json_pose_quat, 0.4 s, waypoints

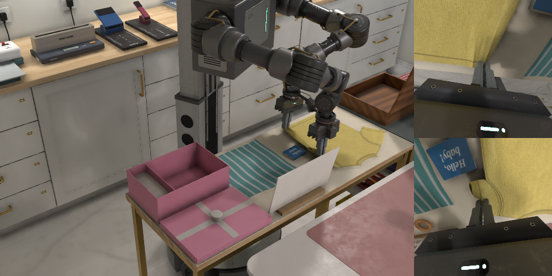R 460 -123 47, 0 -1 -100, 40 91 -1, 4. L 269 18 26, -5 -11 -99, -40 -91 12, 4. Base. Camera 859 -1616 1053, -43 73 -54, 87 50 -1
{"right": {"position": [0.460, -0.123, 0.047], "rotation": [0.001, 0.207, 0.978, -0.006], "gripper": 0.004}, "left": {"position": [0.269, 0.018, 0.026], "rotation": [0.058, 0.977, -0.206, -0.011], "gripper": 0.004}, "base": [0.000, 0.000, 0.000]}

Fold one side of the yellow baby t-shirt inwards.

{"right": {"position": [0.476, -0.086, 0.074], "rotation": [-0.002, 0.203, 0.979, 0.001], "gripper": 0.006}, "left": {"position": [0.273, 0.029, 0.039], "rotation": [0.124, 0.971, -0.204, -0.025], "gripper": 0.000}}
